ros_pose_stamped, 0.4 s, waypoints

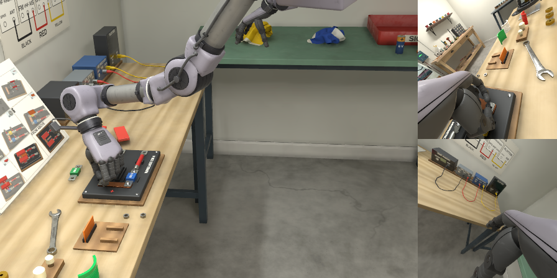R 408 -474 183, 0 0 -100, 100 0 0, 96, tips 15 -12 123, 26 105 124, 5 106 125, -16 106 122, -40 102 103. L 423 377 32, 0 0 -100, 95 -32 0, 2, tips 15 -34 109, 22 -58 110, 5 -43 75, -11 -40 66, -27 -38 59. Base. Camera -372 1160 704, 46 -76 -46, -86 -50 -3
right_pose: {position: {x: 0.4083, y: -0.4739, z: 0.1833}, orientation: {x: 0.707, y: 0.707, z: 0.000, w: 0.000}}
right_gripper: {position: 0.0960}
right_thumb: {thumb_x: 0.0150, thumb_y: -0.0121, thumb_z: 0.1231}
right_index: {index_x: 0.0259, index_y: 0.1054, index_z: 0.1244}
right_middle: {middle_x: 0.0050, middle_y: 0.1063, middle_z: 0.1253}
right_ring: {ring_x: -0.0161, ring_y: 0.1062, ring_z: 0.1217}
right_little: {little_x: -0.0397, little_y: 0.1020, little_z: 0.1032}
left_pose: {position: {x: 0.4228, y: 0.3767, z: 0.0321}, orientation: {x: 0.814, y: 0.581, z: 0.001, w: 0.003}}
left_gripper: {position: 0.0019}
left_thumb: {thumb_x: 0.0154, thumb_y: -0.0336, thumb_z: 0.1087}
left_index: {index_x: 0.0218, index_y: -0.0577, index_z: 0.1103}
left_middle: {middle_x: 0.0050, middle_y: -0.0432, middle_z: 0.0745}
left_ring: {ring_x: -0.0113, ring_y: -0.0400, ring_z: 0.0658}
left_little: {little_x: -0.0271, little_y: -0.0379, little_z: 0.0592}
base: {forward: 0.0000, left: 0.0000, turn_left: 0.000}

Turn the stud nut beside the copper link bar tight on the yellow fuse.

right_pose: {position: {x: 0.4076, y: -0.4741, z: 0.1832}, orientation: {x: 0.707, y: 0.707, z: 0.000, w: 0.000}}
left_pose: {position: {x: 0.4206, y: 0.3782, z: 0.0298}, orientation: {x: 0.945, y: 0.328, z: 0.001, w: 0.003}}
left_gripper: {position: 0.0007}
left_thumb: {thumb_x: 0.0165, thumb_y: -0.0390, thumb_z: 0.1063}
left_index: {index_x: 0.0216, index_y: -0.0519, index_z: 0.1076}
left_middle: {middle_x: 0.0050, middle_y: -0.0432, middle_z: 0.0715}
left_ring: {ring_x: -0.0113, ring_y: -0.0400, ring_z: 0.0627}
left_little: {little_x: -0.0271, little_y: -0.0379, little_z: 0.0572}
base: {forward: -0.0002, left: -0.0002, turn_left: 0.000}
